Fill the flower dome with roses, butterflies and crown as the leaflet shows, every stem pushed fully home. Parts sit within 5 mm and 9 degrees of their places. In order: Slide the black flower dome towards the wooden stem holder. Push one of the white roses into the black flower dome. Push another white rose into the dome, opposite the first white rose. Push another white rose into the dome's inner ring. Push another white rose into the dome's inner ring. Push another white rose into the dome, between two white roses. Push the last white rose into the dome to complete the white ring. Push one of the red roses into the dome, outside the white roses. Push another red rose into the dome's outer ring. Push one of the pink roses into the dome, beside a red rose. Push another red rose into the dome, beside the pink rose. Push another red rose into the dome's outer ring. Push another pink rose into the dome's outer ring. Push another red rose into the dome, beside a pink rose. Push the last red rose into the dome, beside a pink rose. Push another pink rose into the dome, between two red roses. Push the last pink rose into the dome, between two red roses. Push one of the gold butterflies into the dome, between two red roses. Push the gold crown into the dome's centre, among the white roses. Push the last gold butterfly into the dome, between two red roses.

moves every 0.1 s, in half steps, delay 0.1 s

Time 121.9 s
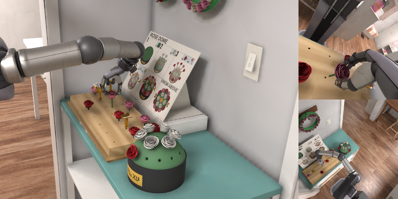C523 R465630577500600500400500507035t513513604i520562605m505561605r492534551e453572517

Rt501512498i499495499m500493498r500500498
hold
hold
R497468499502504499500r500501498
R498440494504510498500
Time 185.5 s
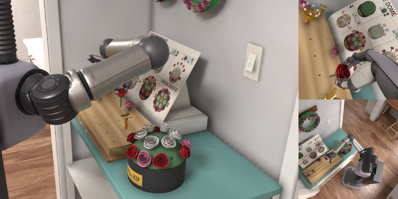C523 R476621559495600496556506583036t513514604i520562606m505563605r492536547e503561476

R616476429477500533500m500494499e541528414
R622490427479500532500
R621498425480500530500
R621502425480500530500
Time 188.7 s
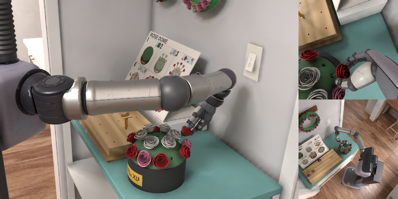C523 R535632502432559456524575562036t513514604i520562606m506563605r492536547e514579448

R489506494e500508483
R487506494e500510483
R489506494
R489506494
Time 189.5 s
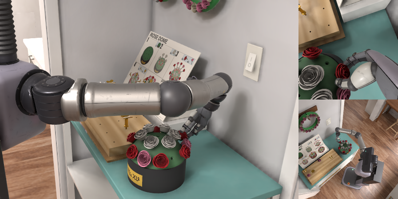C523 R531635499432559456524575562036t513514604i520562606m506563605r492536547e514580443

R489506494
R489506494
R489506494
hold
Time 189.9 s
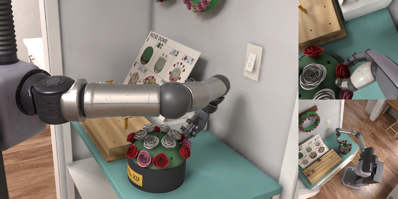C523 R530636499432559456524575562036t513514604i520562605m506562605r492536547e514581441

R498498501
hold
Rt500512499i500495499
hold
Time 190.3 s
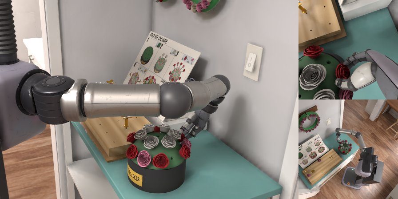C523 R530636499432559456524575562036t513514604i520562605m506562605r492536547e514581441

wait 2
R497500497t500510499m500496499
Rt500504500i500498500m500498500
R495500498t500499500i500501500m500501500
Rt500498500i500502500m500502500
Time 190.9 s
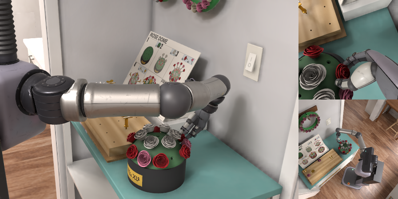C523 R530636499432559456524575562037t512513605i520562605m506562605r492536547e514581441

Rt500497500i500504500m500503500
R500496500t500496500i500504500m500504500
R516482513t500490500i500511500m500511500r500499503
R532466530503500497500i500511500m500511500r500499504
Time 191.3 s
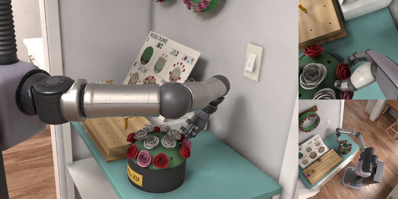C523 R530636498432559456524575562045t512509605i520566605m506567605r492536547e514581441

R527452560511498489500r500500505
R510446589520494481500r500499505
R478452610524492475500r500499504
R449462618527492472500r500499503
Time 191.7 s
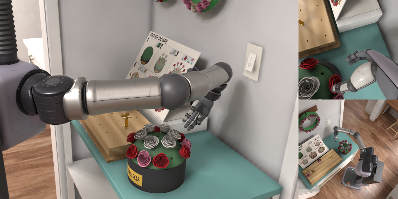C523 R534628510438567459528568568062t512501605i520576605m506576605r492534553e514578449

R426474621526492472500t500501500e494484528
R419480619526494472500e494490533
R412486618524494475500
R409490617524492475500
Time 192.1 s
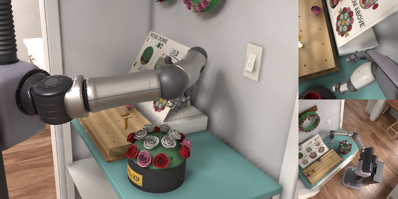C523 R525624530451580467534553578062t512502605i520576605m506577605r492534555e513574456

R407492616524492475500
R408494615523492476500e476484568
R408496613522492474500e471490572
R406500614522492474500
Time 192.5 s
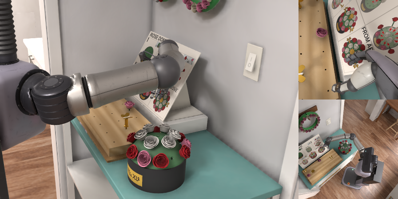C523 R507623554467592478537533587062t512502605i520576605m506577605r492534555e510571466

R405506612524490473500
R406514609523490471500
R412530603524490469500e446506580
R420546591524490469500
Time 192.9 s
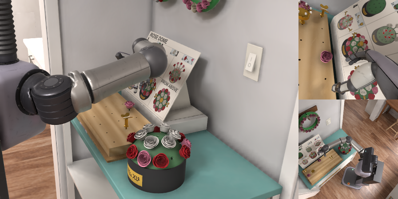C523 R492625575485598490536515592062t512502605i520576605m506577605r492534555e502569481

R443562562518492475500
R470564534513494484500
R491546510
R498522501503500497500
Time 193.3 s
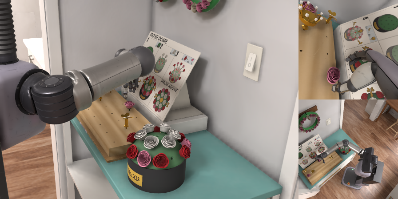C523 R483636586499600499532501595062t512502605i520576605m506577605r492534555e494573492

hold
hold
hold
R498522501t500502500i500496500m500496500
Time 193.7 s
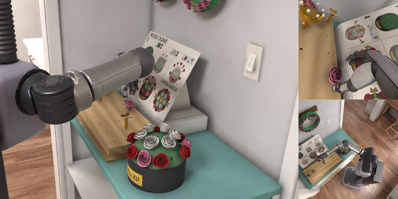C523 R483638586500600500532500595062t512502605i520576605m506577605r492534555e494574493

R500544500t500503500i500495500m500495500
R500548500i500495500m500495500
R499534498t500503500i500495500m500495500
R497516499t500503500i500495500m500495500
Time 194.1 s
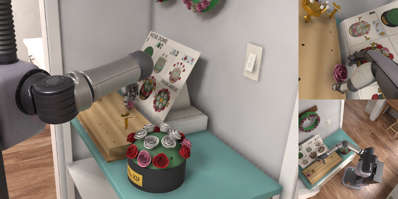C523 R483645586500600500533500595054t512505605i520571605m506572605r492534555e493576494

Ri500495500m500495500
Rt500503500i500495500m500495500
Rt500503500i500495500m500495500
Rt500503500i500495500m500495500
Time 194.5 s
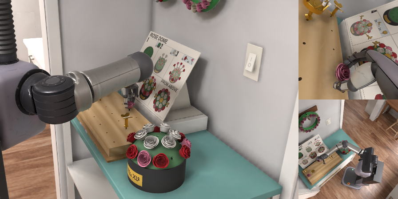C523 R483646586500600500533500595045t512508605i520565605m506565605r492534555e493577494

Rt500503500i500495500m500495500
Rt500504500i500495500m500495500
R497496499t500505500i500497500m500499500
R497486499t500503499m500498499e503500497
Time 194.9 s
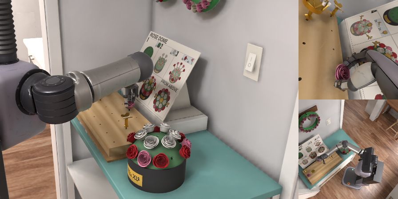C523 R483646586500600500533500595038t512510605i521560606m506561606r492534555e493577494

R497472497t501507499i499497499m500496498r500500499e505494496
R497450499t501511499i499494499m499494498r500500497
R497430499t501512499
R497418499t501513499i499493499m500493499
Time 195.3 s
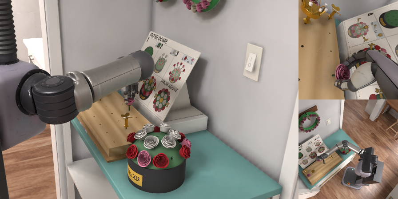C523 R483640586500600500533500595036t513511605i520560606m505560605r492534553e493576494

R497420499r500500498
R497444499t500512498m500493498r500500498
Rt500513498r500500498
hold
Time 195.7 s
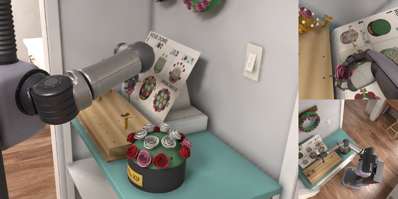C523 R483628586500600500533500595035t513511605i520559606m505560605r492534551e494569492

Rr500500498
hold
R497494499
R500472496496498502500r500501499e503496497
R508446488489496505500e503488492
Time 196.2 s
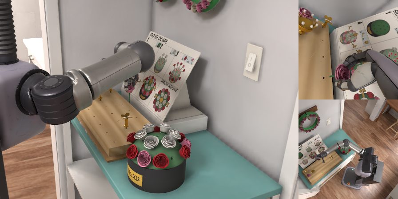C523 R483628586500600500533500595035t512511605i520559606m505560605r492534549e494569492

R534436462477494512500e514486481
R560440435464490519500r500501499e522490474
R581458411458486524500e531500464
R590478397456486524500e533510463
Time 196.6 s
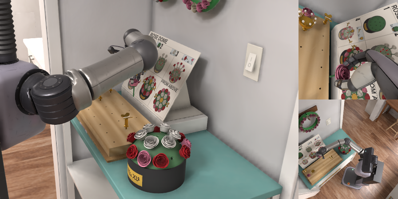C523 R490617578492598484528517595035t512511605i520559606m505560605r492535548e496567489

R594496391459486525500
R593504389459488525500
R592510387459488525500
R592516385459488525500
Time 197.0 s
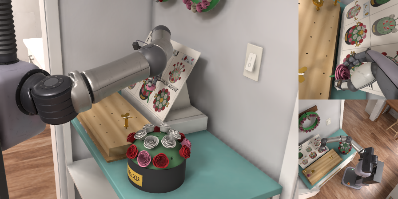C523 R507616558480589459515544588035t512511605i520559606m505560605r492536547e502569482

R586522383459490527500
R581526381459490527500e507538495
R566536380461492527500
R548544384463492526500
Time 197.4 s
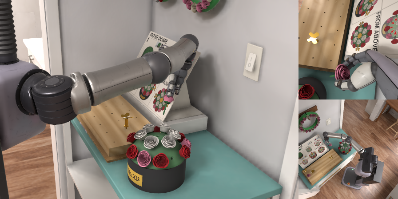C523 R522620536469572438500565576035t512511605i520559606m505560605r492536547e504573480

R520548399471494520500
R498544421481496512500
R488530453490498506500
R491512478
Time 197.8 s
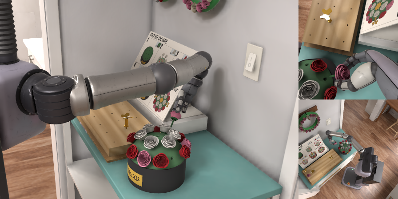C523 R526627519464557426489576564035t512511605i520559606m505560605r492536547e508579474

hold
hold
hold
R497498499
R496502495
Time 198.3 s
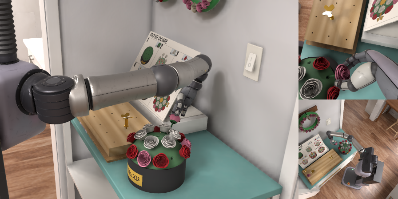C523 R525628517463556425488577563035t512511605i520559606m505560605r492536547e509579471

R494504491499498498500
R494506490
R494504490t499513498
R492506490
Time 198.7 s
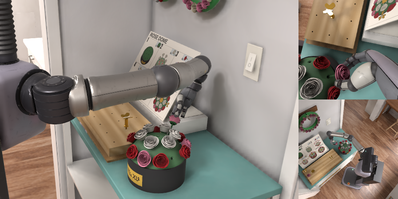C523 R525629516464556425488577563035t512511605i520559606m505560605r492536547e509579470

R492506490
R492506490
R492506490
R493506488
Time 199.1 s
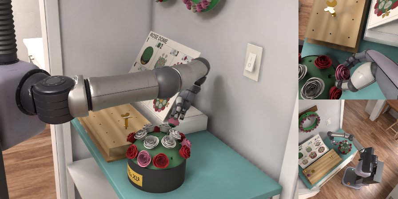C523 R524631515465556425488577563035t511511604i520559606m505560605r492536547e510579467

R493506488
R494506490
R492506490
R492506490t502513498
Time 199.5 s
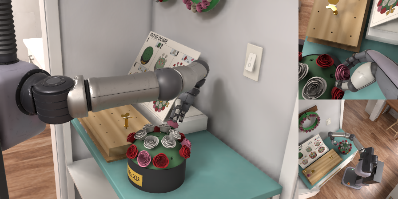C523 R523632513465556425488577563035t511511604i520559606m505560605r492536547e511579465

R492506490
R494506490
R494506490
R494506490
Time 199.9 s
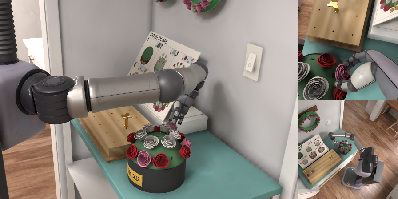C523 R522634511465556425488577563035t512511604i520559606m505560605r492536547e512579463

R492506490
R492506490
R494506490
R494506490
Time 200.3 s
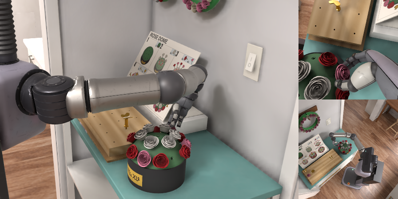C523 R521635509465556425488577563035t512511604i520559606m505560605r492536547e512580460

R494506490
R492506490
R492506490
R494504491
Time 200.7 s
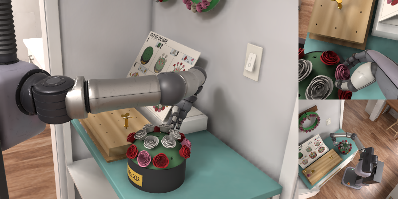C523 R520636507465556425488577563035t512511604i520559606m505560605r492536547e513580458

hold
R497498499
hold
R497498499
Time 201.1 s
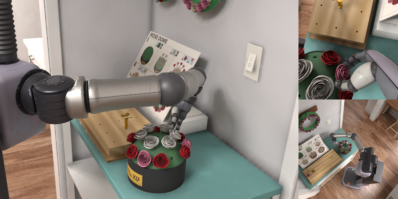C523 R520637507465556425488577563035t512511604i520558606m505559605r492536547e513580458

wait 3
Rt500508499i500496499m500497499
R497500497t500501500i500499500m500499500
Rt500499500i500501500m500501500
Rt500498500i500503500m500502500
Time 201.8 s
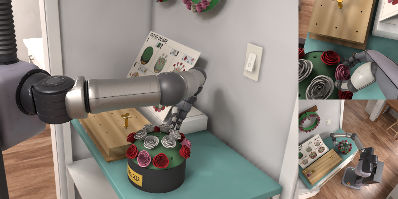C523 R520637507465556425488577563037t512510604i520559606m505560605r492536547e513580458

Rt500497500i500504500m500504500
R498496501t500494500i500509500m500509500r500500501
R508482519t500490500i500516500m500514500r500499504
R513464542504500498500t501494500m500512500r500499504
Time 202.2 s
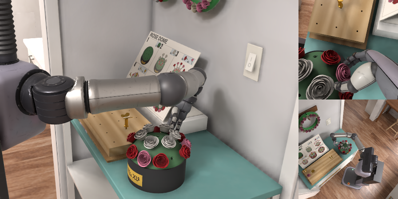C523 R520637507464556425488577563045t512507604i520564606m505565605r492536547e513580458

R507444571510500494500t501498500r500499505
R489432591518500491500i500502499r500499504
R459430601527500487500t500501500r500499504
R432434603533500485500e487470522
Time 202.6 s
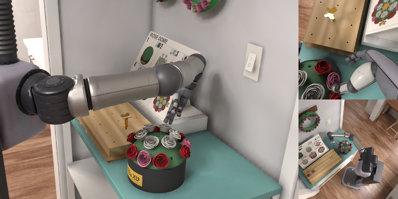C523 R521627520467562429491573568063t513501604i520577605m505576605r492534554e510577466

R411440599534500484500
R400446594536500483500
R398450589538500482500
R405454580538502482500e491474506
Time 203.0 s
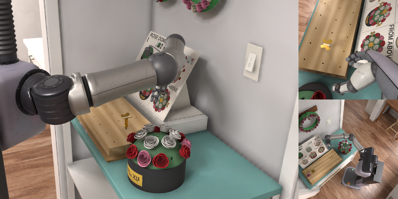C523 R508618537473577442497559580062t513502604i520577605m505577605r492534556e508571470

R435468552528502489500
R469484524515500494500
R491496506
hold
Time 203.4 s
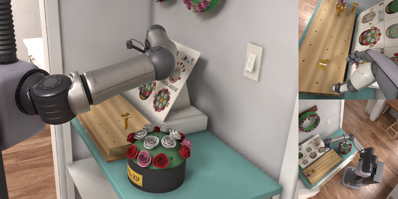C523 R496613548480588457502544590062t513502604i520577605m505577605r492534556e507567471

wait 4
R496500500
hold
hold
hold
B500502499
B500507496
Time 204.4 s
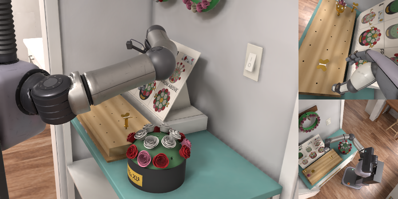C523 R496613548480588457502544590062t513502604i520577605m505577605r492534556e507567471

B501515491
B502524486
B503532481
B503540477
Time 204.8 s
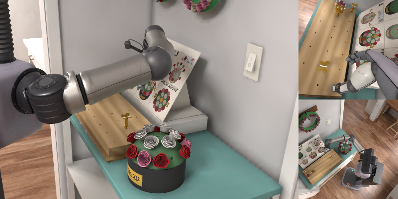C523 R494613549479588458504544590062t513502604i520577605m505577605r492534556e502567473

B503546474
B504552470
B505557467
B506561464
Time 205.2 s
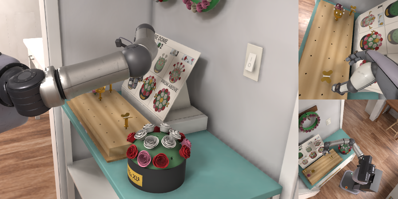C523 R486613554476588460511544589062t513502604i520577605m505577605r492534556e488567477

B506564462
R498498501 B507567461
B507570460
B507570459
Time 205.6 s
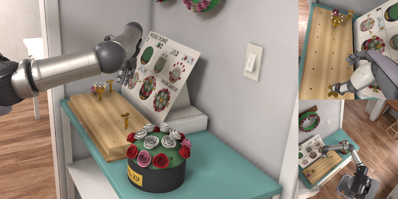C523 R475613562471588463521544587062t513502604i520577605m505577605r492534556e469567485

B506569459
B506568460
B506566461
B506563463
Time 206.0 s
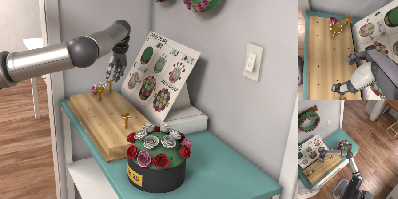C523 R465613572467588467532544584062t513502604i520577605m505577605r492534556e450567496

B506559466
B505554469
B504548472
B503541476
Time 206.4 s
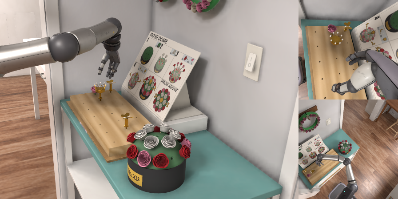C523 R458613581464588470540544581062t513502604i520577605m505577605r492534556e434567508

B502534480
B502527484
B502519489
B501511494
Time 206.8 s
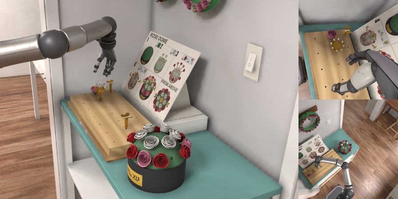C523 R454613588462588472545544578062t513502604i520577605m505577605r492534556e426567516

hold
hold
hold
hold
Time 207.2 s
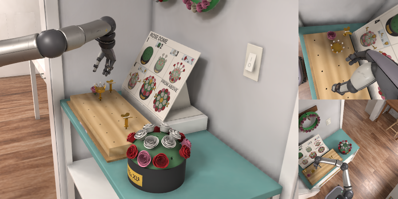C523 R453613589461588473546544577062t513502604i520577605m505577605r492534556e424567517

hold
hold
hold
R488504524510494492500
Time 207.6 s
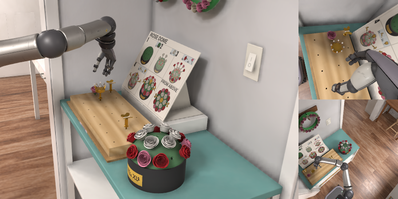C523 R453613589461588473546544577062t513502604i520577605m505577605r492534556e424567517

R478512552517488484500
R465522585525484477500
R459530607526482474500e505512533
R454538620527482472500e506518547
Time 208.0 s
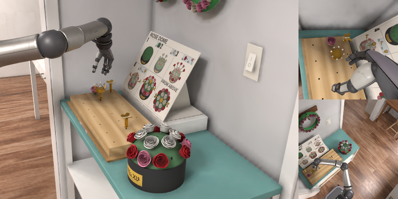C523 R451615597470593479545533583062t513502604i520577605m505577605r492534556e424568518

R452546625527480470500e505522554
R455558618527480470500
R459572601524480473500
R471578566518486480500
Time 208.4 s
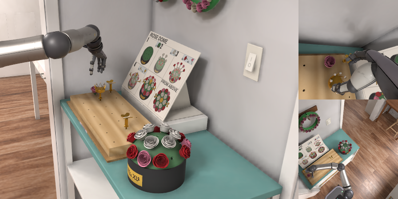C523 R445622616487599490539514591062t513502604i520577605m505577605r492534556e425571528

R484574535512492487500
R494550511
R497524503503498497500
R498506501
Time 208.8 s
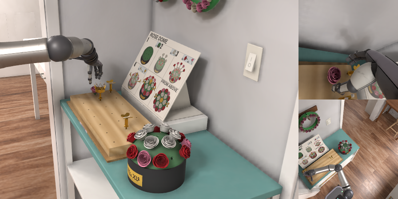C523 R441637628499600499533501594062t513502604i520577605m505577605r492534556e425576534

hold
hold
hold
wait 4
R500522500t500506500i500493500m500495500e501518497
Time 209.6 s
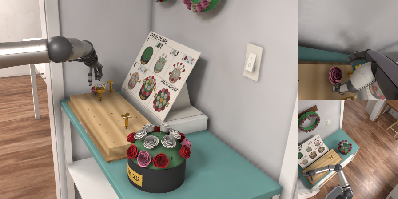C523 R441638628500600500532500595062t513502604i520577605m505577605r492534556e426576533

R500544500e502526504
R500550500t500506500i500493500m500495500e501528508
R498534501t500505500i500494500m500495500e500516506
R498518501t500505500i500495500m500495500e500512500
